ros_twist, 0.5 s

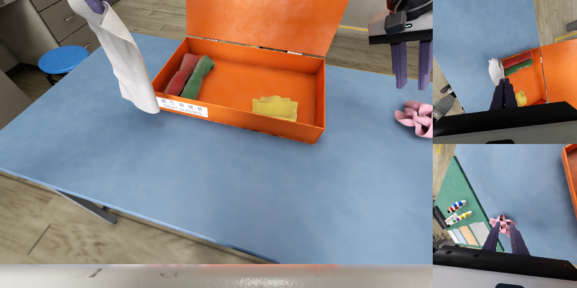R 523 -449 163, -18 -55 -82, 72 49 -49, 28. L 527 195 321, 33 -16 -93, 84 -41 36, 3. Base. Head 0 55. Camera 142 0 459, 57 0 -82, 0 -100 0

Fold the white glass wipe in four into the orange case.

right_twist: {linear: {x: 0.022, y: -0.042, z: -0.029}, angular: {x: -0.15, y: 0.30, z: 0.32}}
right_gripper: {position: 0.028}
left_twist: {linear: {x: 0.052, y: -0.158, z: 0.007}, angular: {x: -0.01, y: -0.01, z: 0.13}}
left_gripper: {position: 0.005}
cmd_vel: {linear: {x: 0.000, y: 0.000}, angular: {z: 0.000}}
head: {pan: 0.00, tilt: 0.00}
